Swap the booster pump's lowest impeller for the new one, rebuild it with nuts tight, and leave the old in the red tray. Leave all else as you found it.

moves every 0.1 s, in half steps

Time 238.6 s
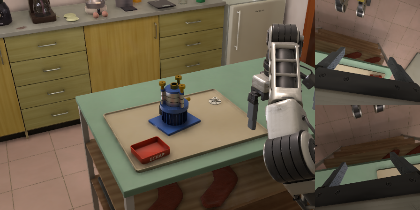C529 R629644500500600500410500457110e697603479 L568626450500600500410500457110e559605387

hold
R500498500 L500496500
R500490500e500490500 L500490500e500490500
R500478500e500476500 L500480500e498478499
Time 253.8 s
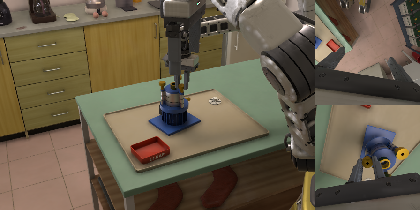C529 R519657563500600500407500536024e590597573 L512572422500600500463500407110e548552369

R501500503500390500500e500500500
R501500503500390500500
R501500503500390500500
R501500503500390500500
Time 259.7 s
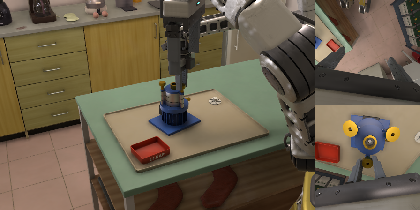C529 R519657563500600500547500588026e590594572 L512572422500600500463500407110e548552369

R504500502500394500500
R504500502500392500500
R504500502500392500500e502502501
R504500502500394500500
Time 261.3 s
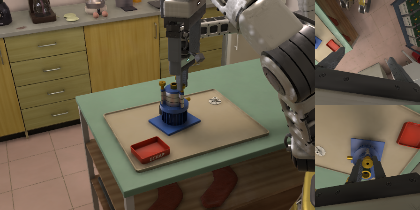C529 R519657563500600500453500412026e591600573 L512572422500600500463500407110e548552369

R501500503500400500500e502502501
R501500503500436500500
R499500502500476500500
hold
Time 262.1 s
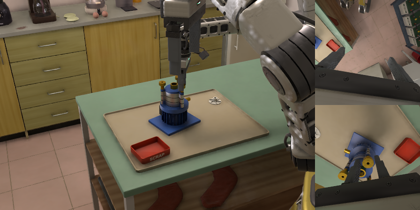C529 R519657563500600500467500406034e591600573 L512572422500600500463500407110e548552370

R500500500500614500500
R500500500500612500500
R500500500500612500500
R500500500499614502500e501488498
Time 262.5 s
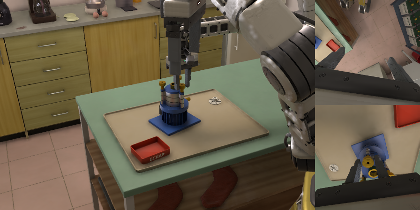C529 R519657564500600500408501461034e590599573 L512572422500600500463500407110e548552369

R498500499499614502500
R501500498500614500500
R500500500500614500500
R500500500500614500500
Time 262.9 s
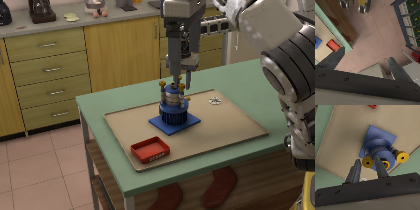C529 R519657563500600500409500542034e591597573 L512572422500600500463500407110e548552370

R500500500500612500500
R500500500500612500500e499488497
R500500500500614500500
R500498500500614500500
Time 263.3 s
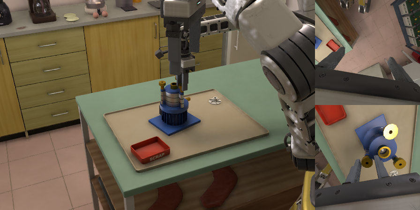C529 R519657563500600500470500595034e591595572 L512572422500600500463500407110e548552369

R500500500500614500500
R500500500500614500500
R500500500500614500500e502488496
R500500500500612500500
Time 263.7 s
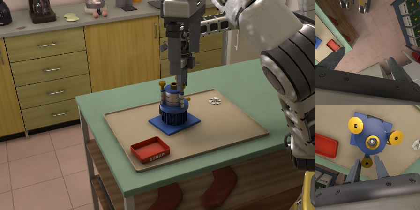C529 R519657563500600500551500586034e590594572 L512572422500600500463500407110e548552369

R500500500500612500500
R500500500500614500500
R500500500500614500500e498486495
R500500500500614500500
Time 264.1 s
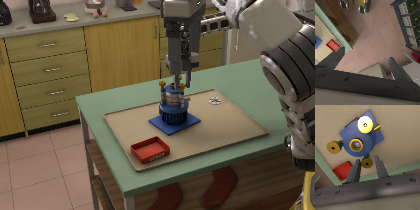C529 R519657563500600500598500520034e590592571 L512572422500600500463500407110e548552370

R500500500500614500500
R500500500500612500500
R500500500500612500500
R500500500500614500500e497484494
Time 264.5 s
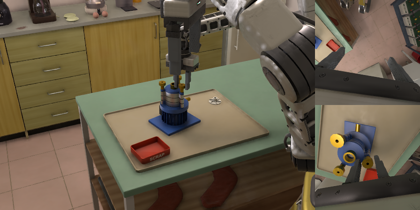C529 R519657563500600500581500441034e590590570 L512572422500600500463500407110e548552370

R500500500498608499500
R500500500500572500500
R500500500500528500487
R500500500500468500500
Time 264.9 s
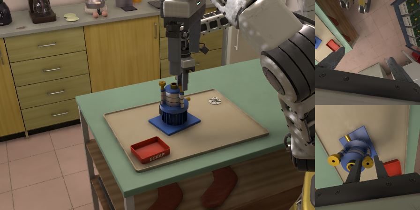C529 R519657563500600500540500408025e590588569 L512572422500600500463500407110e548552370

R499500502500420500500
R500500500500396500493
R500500500500392500500
R500500500500394500500
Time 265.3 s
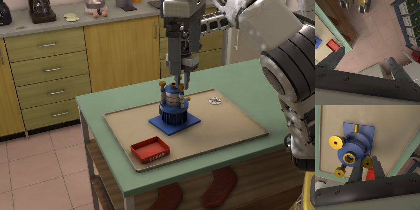C529 R519657563500600500588500453024e590591571 L512572422500600500463500407110e548552370

R500500500500394500500e502502501
R502500501500392500500
R502500501500392500500
R502500501500394500500
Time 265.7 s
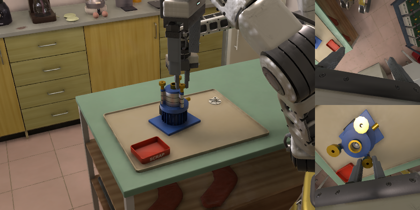C529 R519657563500600500596500530024e590592571 L512572422500600500463500407110e548552370

R502500501500394500500
R502500501500394500500
R502500501500392500500
R502500501500392500500e502502501
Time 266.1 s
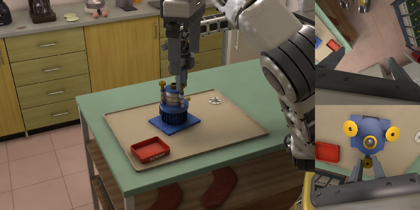C529 R519657563500600500555500583024e590595572 L512572422500600500463500407110e548552370

R504500502500394500500
R504500502500394500500
R504500502500394500500
R504500502500392500500
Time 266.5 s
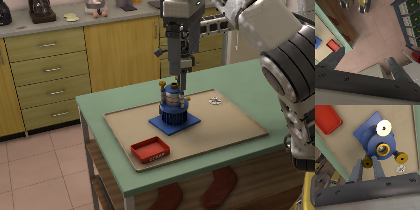C529 R519657563500600500471500596024e590596572 L512572422500600500463500407110e548552370

R504500502500392500500
R504500502500394500500e504502502
R503500504500394500500
R503500504500394500500
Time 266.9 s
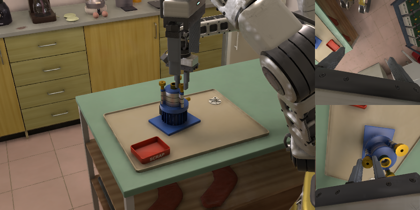C529 R519657563500600500411500547024e590597572 L512572422500600500463500407110e548552370

R503500504500394500500
R503500504500394500500
R503500504500392500500e502500501
R501500503500392500500
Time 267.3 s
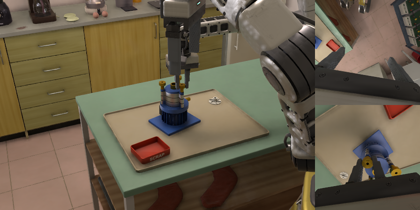C529 R519657563500600500405500470024e591598573 L512572422500600500463500407110e548552369

R501500503500394500500
R501500503500394500500
R501500503500394500500
R501500503500394500500
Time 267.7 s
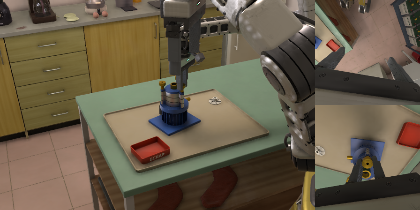C529 R519657563500600500453500412024e591600573 L512572422500600500463500407110e548552369

R501500503500400500500e500500500
R501500503500436500500
R499500502500476500500
hold
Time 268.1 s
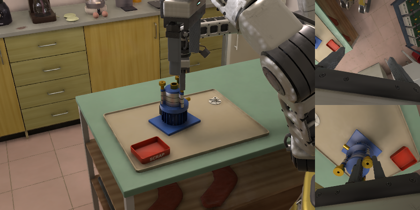C529 R519657563500600500500500400024e591600573 L512572422500600500463500407110e548552369

hold
R499500502500546500510
R499500502500594500500
R500500500500614500500
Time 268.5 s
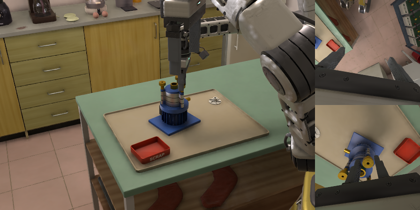C529 R519657563500600500468500405034e591600573 L512572422500600500463500407110e548552370

R501500498500614500500e501490498
R500500500500614500500
R498498499500614500500
R500500500500614500500
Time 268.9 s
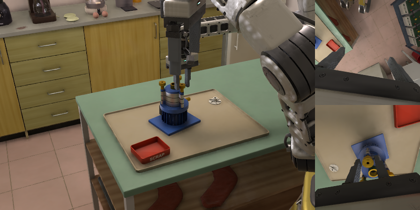C529 R519657563500600500408500461034e590599573 L512572422500600500463500407110e548552370

R500500500500612500500e501492498
R500500500500612500500
R500498500500614500500
R500500500500614500500
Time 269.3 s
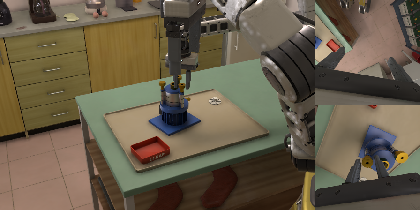C529 R519657563500600500409500542034e590597573 L512572422500600500463500407110e548552370

R500500500500614500500e501490498
R500500500500614500500
R500500500502614501500
R500502500500614500500
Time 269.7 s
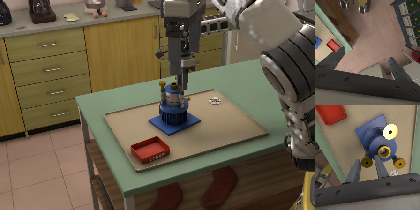C529 R519657563500600500461500592034e590596572 L512572422500600500463500407110e548552370

R500500500500614500500e497488496
R500500500500614500500
R500498500500612500500
R500500500500612500500
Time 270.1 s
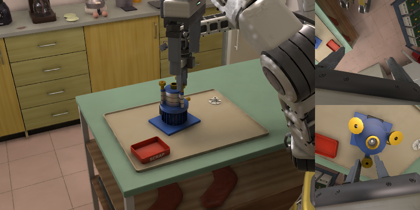C529 R519657563500600500542500591034e590594572 L512572422500600500463500407110e548552369

R500500500500614500500
R501500498500614500500e500486496
R500500500500614500500
R500500500500614500500
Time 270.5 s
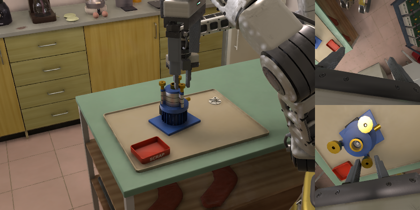C529 R519657563500600500598500520034e590592571 L512572422500600500463500407110e548552370

R500500500500614500500
R500500500500614500500
R500500500500614500500e497484494
R500500500500614500500
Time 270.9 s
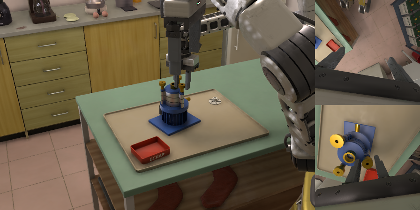C529 R519657563500600500580500440034e590590570 L512572422500600500463500407110e548552370

R500500500500606500500
R500500500500572500500
R500498500500528500486
R500500500498468499500
